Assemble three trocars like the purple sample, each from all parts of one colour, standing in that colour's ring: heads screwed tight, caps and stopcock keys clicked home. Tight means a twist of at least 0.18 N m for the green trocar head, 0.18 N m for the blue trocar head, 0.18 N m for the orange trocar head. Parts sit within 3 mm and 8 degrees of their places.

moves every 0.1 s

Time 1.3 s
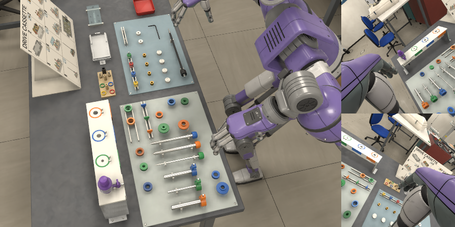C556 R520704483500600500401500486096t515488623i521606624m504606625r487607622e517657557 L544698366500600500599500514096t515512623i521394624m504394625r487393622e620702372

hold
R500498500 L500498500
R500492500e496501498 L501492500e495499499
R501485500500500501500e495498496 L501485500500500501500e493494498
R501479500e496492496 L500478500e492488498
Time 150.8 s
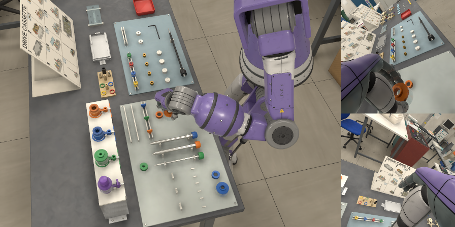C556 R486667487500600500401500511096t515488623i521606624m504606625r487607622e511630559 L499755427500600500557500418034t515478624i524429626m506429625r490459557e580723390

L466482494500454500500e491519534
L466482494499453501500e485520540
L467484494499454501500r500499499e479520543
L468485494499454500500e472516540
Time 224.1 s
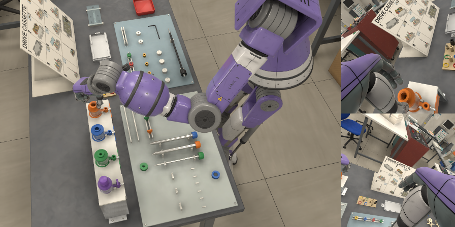C556 R486667487500600500401500511096t515488623i521606624m504606625r487607622e511630559 L437740427497600496585500448038t515479625i524427626m507427626r490459566e525715399

hold
hold
Lt500497500i500505500m500504500
Lt500494500i500507500m500506500
Li500507500m500506500
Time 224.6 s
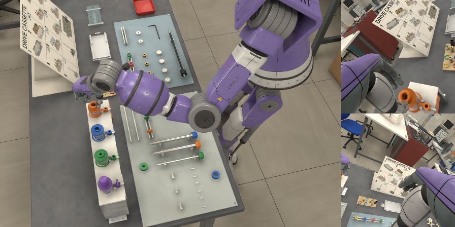C556 R486667487500600500401500511096t515488623i521606624m504606625r487607622e511630559 L437740427497600496585500448031t515477625i524431626m507430626r490459566e525715399

Lt500495500i500507500m500506500
Lt500495500i500507500m500506500
Lt500495500i500507500m500506500
Lt500495500i500508500m500506500
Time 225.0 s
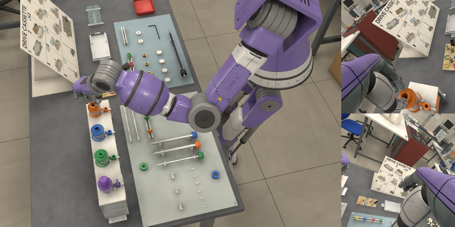C556 R486667487500600500401500511096t515488623i521606624m504606625r487607622e511630559 L437740427497600496585500448016t515470625i524440626m507438626r490459566e525715399

Lt500495500i500508500m500506500
Lt499495500i500508499m500506500
Lt499495500m500506500
Lt500495499m500506499
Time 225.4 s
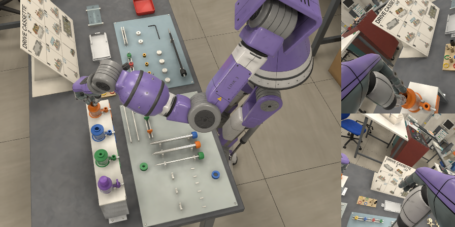C556 R486667487500600500401500511096t515488623i521606624m504606625r487607622e511630559 L437740427497600496585500448002t515464625i524449626m507446626r490459566e525715399

Lt500494500
Lt500495500
L501500499502500499500t500496500
L502501498504500497500t500496498i499502499m499503499
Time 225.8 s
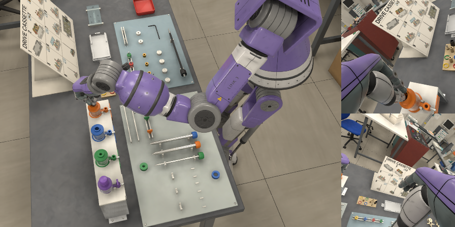C556 R486667487500600500401500511096t515488623i521606624m504606625r487607622e511630559 L437740427498600497585500448000t515459625i524449625m507449625r490459566e525715399

L502505497t500496498r500500497
L501507499
L501508500m500502499r500500497
L500509500t501491497i499504499m500504498r500500498
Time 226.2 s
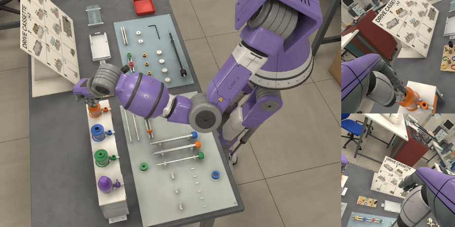C556 R486667487500600500401500511096t515488623i521606624m504606625r487607622e511630559 L437741426500600500585500448000t515459624i524450625m506450625r490459563e526715398

L500509500t502486495i498506498m500506497r500500497
hold
Lr500500497
Lr500499497
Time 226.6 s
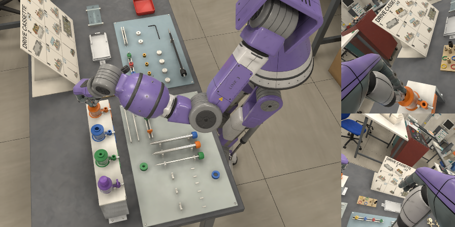C556 R486667487500600500401500511096t515488623i521606624m504606625r487607622e511630559 L437741426500600500585500448000t515458624i523451625m506451625r490459560e526715398

hold
Lr500499498
Lr500499498
hold
L500506500r500499499
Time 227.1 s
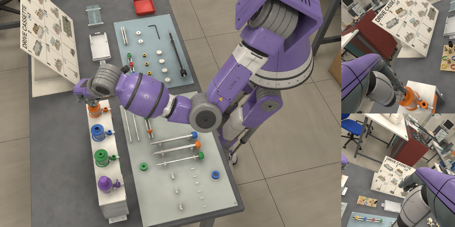C556 R486667487500600500401500511096t515488623i521606624m504606625r487607622e511630559 L437741426500600500585500448000t515458624i523451625m507451625r490458556e525715398

L503496500t501495498i500499500m500498499r500500502
L509484498t500510500i502486501m501487501r500502506
L527477494t500521501i501481501m500478502r500501507e517504489
L545480489t500521501i500483500m499482501r500501506
